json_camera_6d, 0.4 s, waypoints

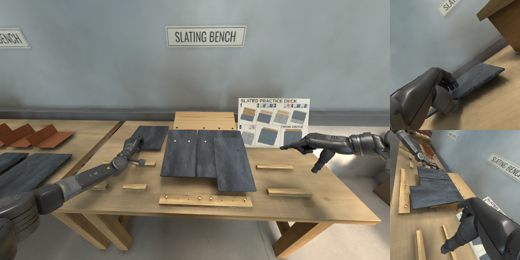R 373 102 469, -23 67 71, -70 -61 36, 72, tips 15 -12 123, 15 106 124, 6 44 75, -10 40 66, -22 38 60. L -327 92 796, 3 16 99, -3 99 -15, 30, tips 15 -24 124, 21 -69 125, 4 -69 125, -12 -70 121, -28 -71 109. Base. Head 3 28. Camera 1330, -1 -83 -56
{"right": {"position": [0.373, 0.102, 0.469], "rotation": [-0.672, 0.417, -0.612, -0.705, -0.613, 0.356], "gripper": 0.072, "thumb": [0.015, -0.012, 0.123], "index": [0.015, 0.106, 0.124], "middle": [0.006, 0.044, 0.075], "ring": [-0.010, 0.040, 0.066], "little": [-0.022, 0.038, 0.060]}, "left": {"position": [-0.327, 0.092, 0.796], "rotation": [0.999, 0.020, -0.038, -0.026, 0.988, -0.155], "gripper": 0.030, "thumb": [0.015, -0.024, 0.124], "index": [0.021, -0.069, 0.125], "middle": [0.004, -0.069, 0.125], "ring": [-0.012, -0.070, 0.121], "little": [-0.028, -0.071, 0.109]}, "base": [0.000, 0.000, 0.000], "head": [0.051, 0.489]}

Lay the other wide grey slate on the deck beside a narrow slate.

{"right": {"position": [0.373, 0.102, 0.468], "rotation": [-0.673, 0.418, -0.610, -0.703, -0.617, 0.354], "gripper": 0.071, "thumb": [0.015, -0.012, 0.123], "index": [0.015, 0.106, 0.124], "middle": [0.006, 0.043, 0.074], "ring": [-0.010, 0.040, 0.066], "little": [-0.021, 0.039, 0.060]}, "left": {"position": [-0.327, 0.089, 0.800], "rotation": [0.999, 0.020, -0.036, -0.025, 0.988, -0.153], "gripper": 0.027, "thumb": [0.015, -0.023, 0.124], "index": [0.021, -0.064, 0.125], "middle": [0.004, -0.064, 0.125], "ring": [-0.012, -0.066, 0.121], "little": [-0.028, -0.066, 0.109]}, "base": [0.000, 0.001, 0.001], "head": [0.051, 0.489]}
